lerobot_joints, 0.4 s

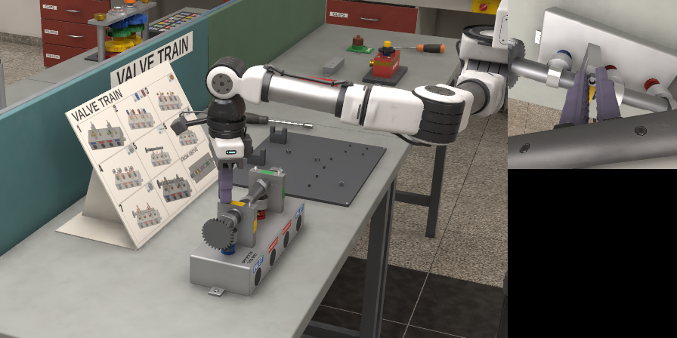R joints -85 95 85 78 -94 -96 156, 655 431 1015, 0 0 -100, 51 -86 0, 9. Torso joints 685. Base. Camera 146 1753 1671, 30 -87 -39, -94 -34 3
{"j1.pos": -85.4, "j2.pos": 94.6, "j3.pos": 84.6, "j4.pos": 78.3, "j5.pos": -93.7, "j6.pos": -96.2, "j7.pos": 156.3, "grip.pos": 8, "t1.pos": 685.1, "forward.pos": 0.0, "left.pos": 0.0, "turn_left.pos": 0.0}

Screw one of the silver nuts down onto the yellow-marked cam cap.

{"j1.pos": -85.4, "j2.pos": 94.7, "j3.pos": 84.9, "j4.pos": 78.3, "j5.pos": -93.8, "j6.pos": -95.9, "j7.pos": 159.8, "grip.pos": 22, "t1.pos": 687.7, "forward.pos": 0.0, "left.pos": 0.0, "turn_left.pos": 0.0}
